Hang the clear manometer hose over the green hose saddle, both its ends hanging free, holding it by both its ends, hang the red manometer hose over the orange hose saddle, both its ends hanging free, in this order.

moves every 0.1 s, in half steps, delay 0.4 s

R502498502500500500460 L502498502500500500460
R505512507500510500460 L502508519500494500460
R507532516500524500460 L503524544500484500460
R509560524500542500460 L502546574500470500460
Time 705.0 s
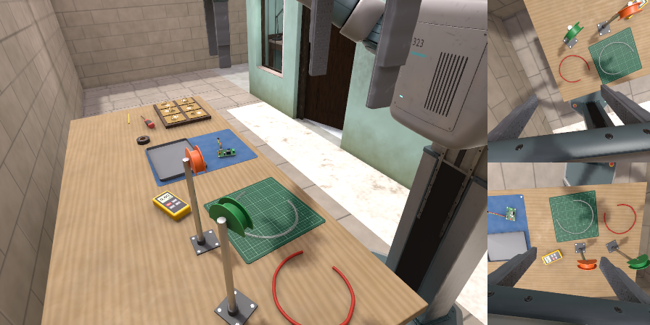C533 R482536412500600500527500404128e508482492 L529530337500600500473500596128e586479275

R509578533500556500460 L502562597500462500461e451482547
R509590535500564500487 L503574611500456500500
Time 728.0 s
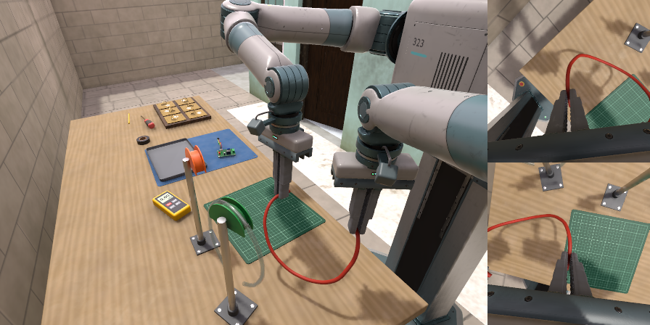C533 R514605384496600495442502582006e494517467 L551605351499600501402499519006e568519270

R472378563486490519500e537440612 L443378535478572516500
R470380565484488519500e544452618 L436380539480572518500
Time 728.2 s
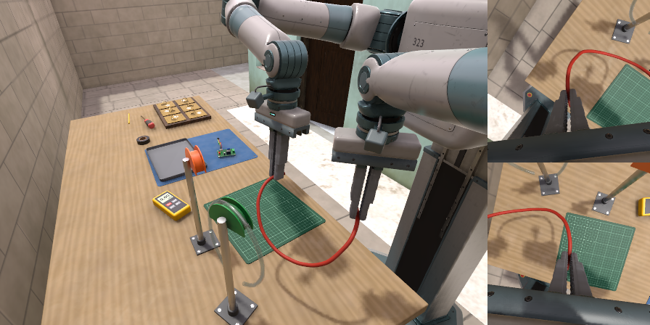C533 R511594389492599491439502579006e495510475 L549594352497600495407499538006e566510274

R465384568484488519500e547466621 L431384542484574519500
R458390569484488517500e551480624 L423390545485574521500
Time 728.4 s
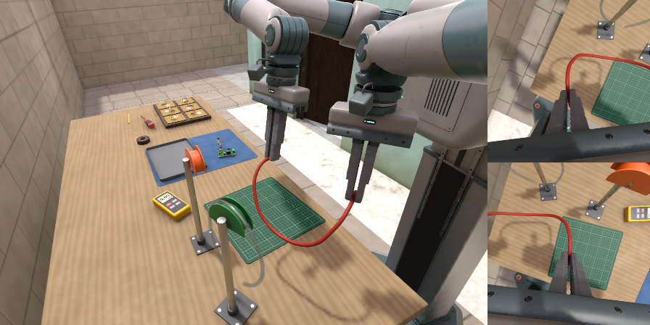C533 R509584394486598486436502577006e497504484 L545584354493599490417500556006e564501279

R452394571484488517500 L416394547489574522500
R442402569486488515500 L407402550491570521500
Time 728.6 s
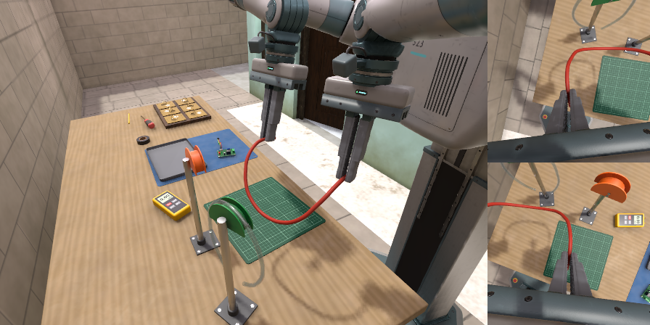C533 R507577398483597482435502576006e499501489 L541577356488598487427500569006e563497281

R432412569489488514500 L401412552494566517500
R425430562492490509500 L401430550497552514500e481498520
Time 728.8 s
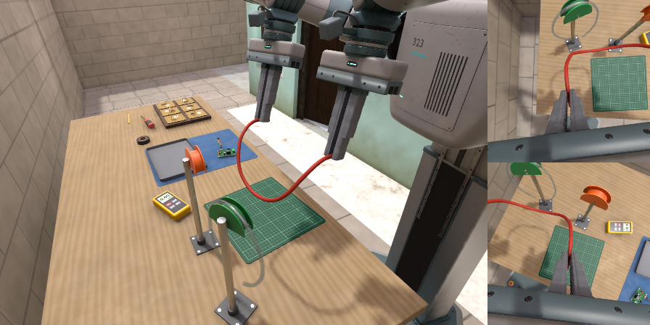C533 R503565405477594475431502572006e505497505 L533565360478596486448500586006e562489287

R422448551495492505500 L407448543500534510500e476500527
R429466536497496503500 L421468532501518506500e476500527
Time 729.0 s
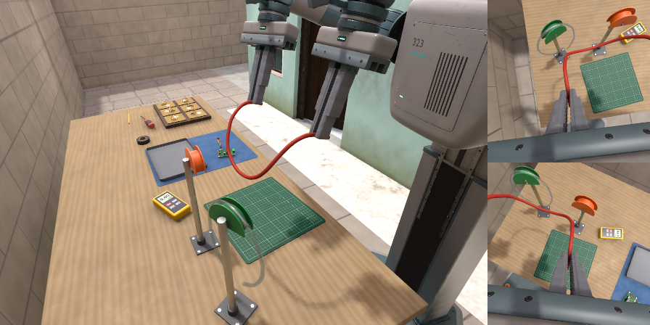C533 R498556411474592470428502570006e510497516 L526556364469594489467500595006e562486289

R442480524 L440482524e476504526
R464490513 L464492513e484506517
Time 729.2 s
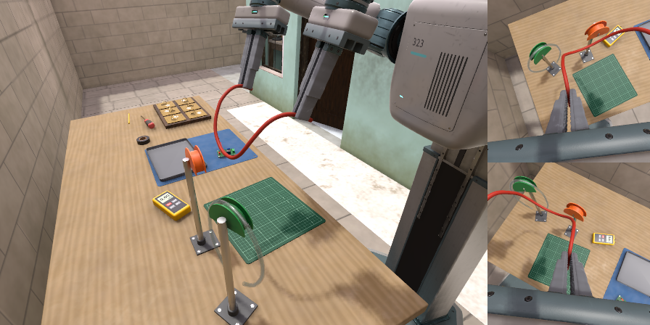C533 R492550417472590467426502567006e513498523 L517549369464593494484501599006e560486291

R485496505
hold
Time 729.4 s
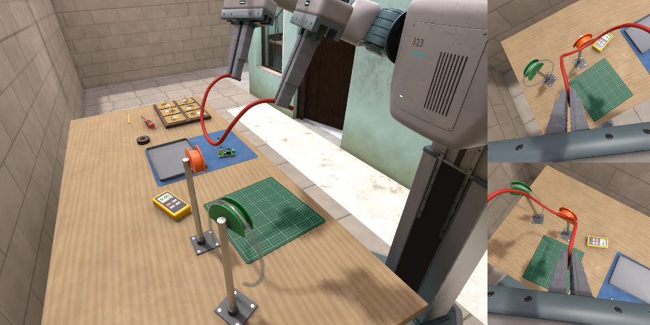C533 R485546420473590465425503566006e515500527 L509546372462592496491500600006e558486293

hold
hold
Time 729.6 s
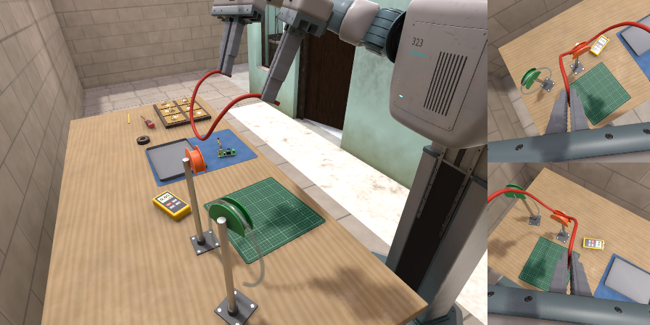C533 R481545422472589465425502566006e515501527 L505545374462592497492500600006e557486295

hold
hold
